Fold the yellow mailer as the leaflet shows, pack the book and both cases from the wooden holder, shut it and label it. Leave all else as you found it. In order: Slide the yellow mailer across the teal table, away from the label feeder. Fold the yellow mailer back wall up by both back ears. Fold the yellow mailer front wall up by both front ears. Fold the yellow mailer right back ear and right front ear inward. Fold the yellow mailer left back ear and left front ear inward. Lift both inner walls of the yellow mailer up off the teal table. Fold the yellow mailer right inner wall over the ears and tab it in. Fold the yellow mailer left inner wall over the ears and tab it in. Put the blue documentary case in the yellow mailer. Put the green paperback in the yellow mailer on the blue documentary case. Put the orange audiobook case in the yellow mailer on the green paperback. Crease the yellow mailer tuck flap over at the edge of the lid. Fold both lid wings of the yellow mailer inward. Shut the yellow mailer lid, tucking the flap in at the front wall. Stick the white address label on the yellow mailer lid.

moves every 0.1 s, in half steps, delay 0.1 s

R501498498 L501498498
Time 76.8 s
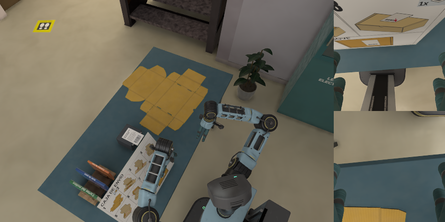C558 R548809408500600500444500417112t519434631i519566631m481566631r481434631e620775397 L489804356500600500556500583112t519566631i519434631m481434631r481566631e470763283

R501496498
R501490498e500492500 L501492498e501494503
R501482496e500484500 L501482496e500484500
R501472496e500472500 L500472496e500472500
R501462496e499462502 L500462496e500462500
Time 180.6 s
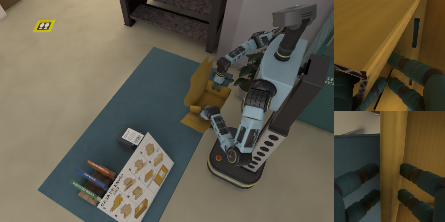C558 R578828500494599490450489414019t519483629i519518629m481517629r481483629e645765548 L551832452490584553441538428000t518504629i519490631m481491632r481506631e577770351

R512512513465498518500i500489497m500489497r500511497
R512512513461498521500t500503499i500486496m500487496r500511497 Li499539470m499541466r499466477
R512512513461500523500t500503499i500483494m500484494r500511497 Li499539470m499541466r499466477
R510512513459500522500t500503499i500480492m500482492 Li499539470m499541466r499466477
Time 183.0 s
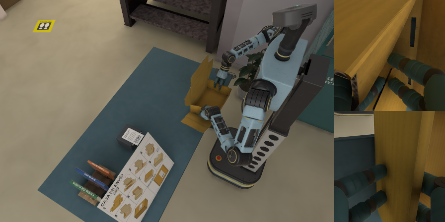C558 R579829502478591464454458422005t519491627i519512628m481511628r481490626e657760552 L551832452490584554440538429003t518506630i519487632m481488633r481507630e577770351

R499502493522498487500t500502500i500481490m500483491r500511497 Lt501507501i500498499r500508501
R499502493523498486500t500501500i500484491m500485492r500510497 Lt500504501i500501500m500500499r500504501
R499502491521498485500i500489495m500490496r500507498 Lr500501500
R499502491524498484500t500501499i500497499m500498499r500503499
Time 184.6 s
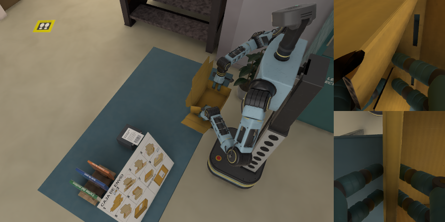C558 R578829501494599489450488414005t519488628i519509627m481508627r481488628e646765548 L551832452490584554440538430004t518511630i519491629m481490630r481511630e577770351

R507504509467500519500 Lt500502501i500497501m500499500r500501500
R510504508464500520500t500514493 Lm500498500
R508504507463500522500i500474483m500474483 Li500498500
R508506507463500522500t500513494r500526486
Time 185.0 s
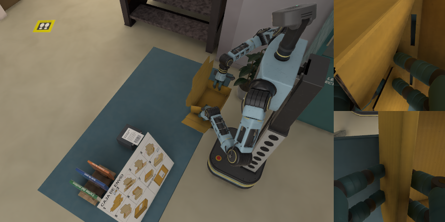C558 R579830502484595472452468418004t519490627i519510628m481509628r481489627e655761551 L551832452490584554440538430008t518513630i519488630m481488630r481511630e577769351

R505506509466500521500i500473482m500473481r500525486 Lm500500501
R504504506474500516500 Lt500498500i500503500m500503500r500497500
Rt500511495i500471480m500471480r500523487 Lt500498499i500504499m500505499r500496499
Lm500503499
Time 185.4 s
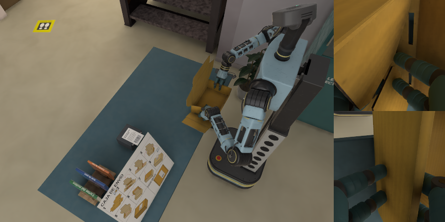C558 R579830503475587457456450425004t519491626i519511629m481511629r481490626e661758553 L551832452490584554440538430007t518511630i519488630m481489630r481510630e577770351

Ri500470479m500470479r500523488 Lt500499499m500503499
Lt500500501i500500501m500501499r500499500
Li500499501m500501500r500500501
Lt500501501i500498501m500500501r500501501
Rt500510496i500470478m500469478r500522489
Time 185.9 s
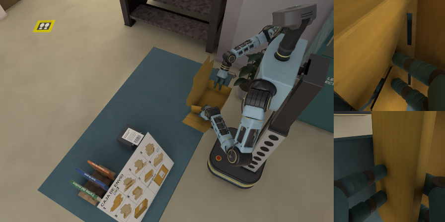C558 R579830503474586456456449426004t519491626i519511629m481511629r481490626e661758553 L551832452490584554440538430005t518511630i519490630m481489630r481510630e577770351

R503502499497498501500 Li500498500
Lm500500499r500501500
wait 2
L501500498t500502500i500499500m500499500r500502500
L498498495t500505501i500496501m500496501r500505501
Rt500509497i500469477m500469477r500521490 L497498492t500508501i500494501m500494501r500507501
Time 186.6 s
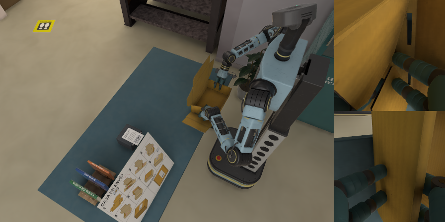C558 R579830503474586456456449426004t519491626i519511629m481511629r481490626e661758553 L551832452490584554440538430008t518511630i519487630m481487630r481512630e577769351

L494496489t500508501i500494501m500493501r500507501
R503504499503498499500t500508497i500471479m500471479r500520491 L494490489496500499500t500507500
R503506497509500493500e485502500 L494482489490500498500t500506501
R502508494520500487500t500507498r500518492 L496468490478498495500m500499500
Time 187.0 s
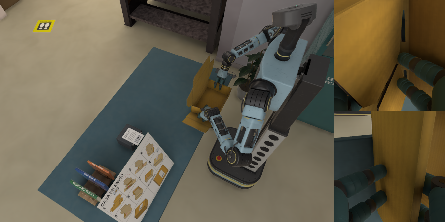C558 R579830503475587458456452424004t519491626i519511629m481511629r481490626e660758553 L550831450490585553440537429021t518519631i519481631m481481631r481518631e576768350

R503510493529500482500 L497456492466496493500
R503514493537500478500 L496446494459494490500
R503518493540500475500 L498442495454494490500t500499500
R503520493543500474500t500512495i500478487m500477486r500523488 L496440494454494490500t500498500
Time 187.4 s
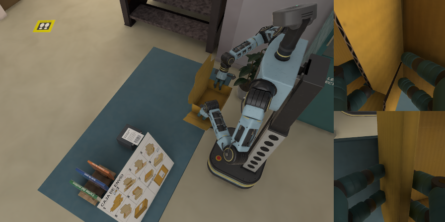C558 R580830502485596475452471418004t519489627i519509627m481508627r481489627e653761552 L549824448493594535444525421024t518521632i519481631m481481631r481519631e571771355

R505522493543500474500t500514493i500477486m500477485r500525486 L496440494454494490500t500499500i500498500m500499500r500502500
R505522493543502474500i500477486m500476485r500526485 L493440491460494488500t500503500i500495500m500495500r500505500
R507524494543502474500 L486442486467496487500e465516559
R507524494544502472500 L479444477481498484500
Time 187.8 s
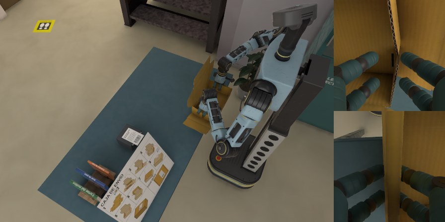C558 R580830502498600498449497414003t519489627i519508626m481508627r481489627e642766547 L548814446498599513447510415029t518522632i519478631m481478631r481522631e564774366

R507524494544500472500 L469448464497498481500
R507524494541500473500 L460452449513498479500
R509524495535500477500 L453456440527500476500
R509522495526500484500 L449460434536500476500
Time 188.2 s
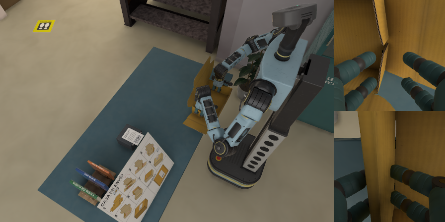C558 R580831501512597520450523417003t519487627i519506624m481506625r481487628e631770539 L542807439510598516450518416031t518523631i519476631m481476631r481524631e563771361

L449462430540500475500e535456417
Rt500517492i500480489m500480489r500529483 L451470424542500476500e546462428
L453478419541500478500e551472443
R509520504501500498500 L458490412541500478500e554482457
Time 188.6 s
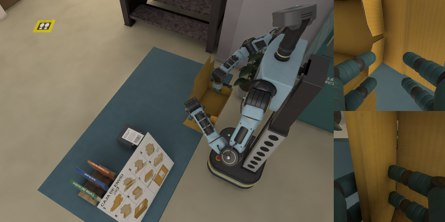C558 R580831501515595526451530418003t519486628i519505624m481505624r481486628e628770537 L535801427523590538454544423031t518523631i519476631m481476631r481524631e570764349

L462500407541498478500
L468512403540498475500
L471520400540500475500
L476536409540500475500
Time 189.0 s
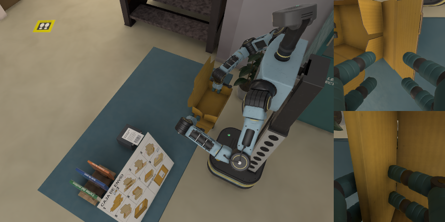C558 R580831501515595527451531418003t519486628i519505624m481505624r481486628e628770537 L529802412534575557462567436031t518523631i519476631m481476631r481524631e577763345

L483554424540500475500
L492580451540500475500
L500606478540500475500
L506616500537502478500
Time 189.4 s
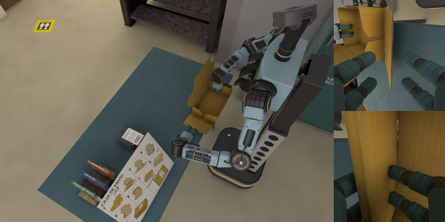C558 R580831501515595527451531418003t519486628i519505624m481505624r481486628e628770537 L526812402543553573473585454031t518523631i519476631m481476631r481524631e576767349

L510610513529500482500
L509580515520502487500
hold
L504518506
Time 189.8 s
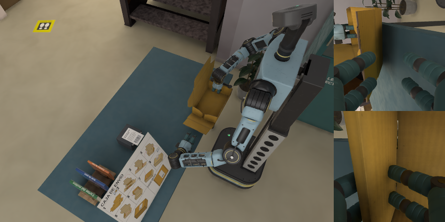C558 R580831501515595527451531418003t519486628i519505624m481505624r481486628e628770537 L527827403547537580480593468031t518523631i519476631m481476631r481524631e570772359

hold
hold
hold
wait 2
L503498503
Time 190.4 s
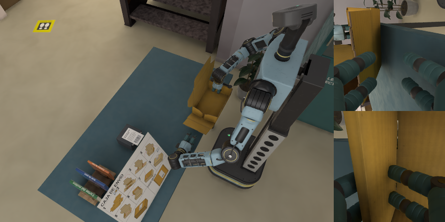C558 R580831501515595527451531418003t519486628i519505624m481505624r481486628e628770537 L528827404548538579480593468031t518523632i519476631m481476631r481524631e570773359

L502496505
hold
hold
hold
L516500513500498500500i500501500m500501500r500499500
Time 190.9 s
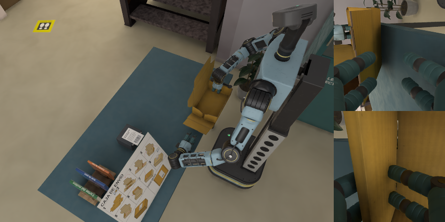C558 R580831501515595527451531418003t519486628i519505624m481505624r481486628e628770537 L528827404548538579480593468031t518523631i519476631m481476631r481524631e570773359

L529500525t500505500i500495500m500495500r500505500
L541496538t500517500i500483500m500483500r500517500
L541488542503498499500t500518500i500482500m500482500r500518500
L537480543
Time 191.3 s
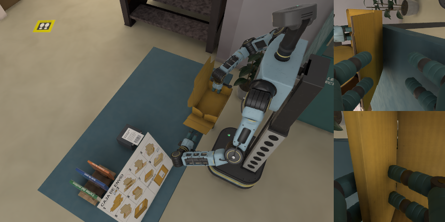C558 R580831501515595527451531418003t519486628i519505624m481505624r481486628e628770537 L533827409547538580481593467056t518537632i519465632m481464632r481536632e576774358

L528472542
L524464542
L521460543503500499500
L521456545
